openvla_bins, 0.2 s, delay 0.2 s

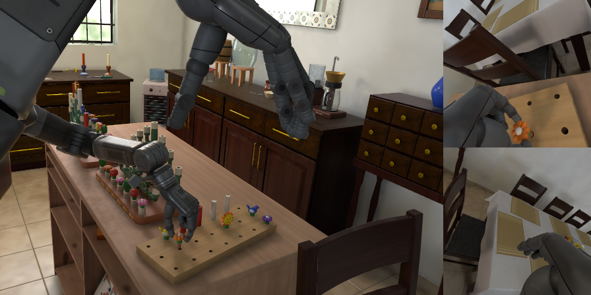R 14 -28 390, -9 94 33, 98 2 19, 96, tips 15 -12 123, 21 106 124, 4 106 125, -13 107 122, -28 104 102. L -110 233 1020, -9 94 34, -92 -21 35, 16, tips 15 -24 124, 15 -67 125, 6 -43 72, -10 -40 64, -21 -39 58. Base. Camera 637, 8 -94 -34

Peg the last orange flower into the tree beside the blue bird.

128 128 128 128 128 128 255 128 128 128 128 128 128 128 128 128 128 128 128 128 128 128 117 99 137 129 115 124 2 128 128 128 128 128 128 128 128 127 128 128 128 128 128 128 128 128 128
